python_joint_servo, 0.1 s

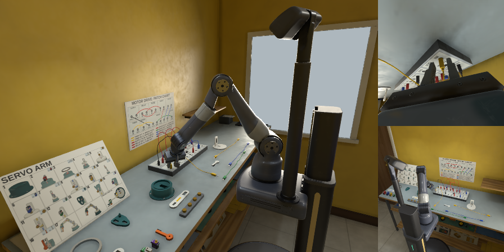R joints -27 43 95 -55 37 105, 550 125 61, 47 -32 -82, 56 83 0, 30. Torso joints 525. Base. Camera -106 1036 606, 49 -83 -27, -87 -50 -3
arm.servo_j([-0.469, 0.756, 1.651, -0.959, 0.650, 1.831])
arm.gripper.move(0.030)
torso.move(0.525)
base.move(0.000, 0.000, 0.000)

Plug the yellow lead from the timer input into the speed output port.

arm.servo_j([-0.446, 0.685, 1.645, -0.690, 0.663, 1.531])
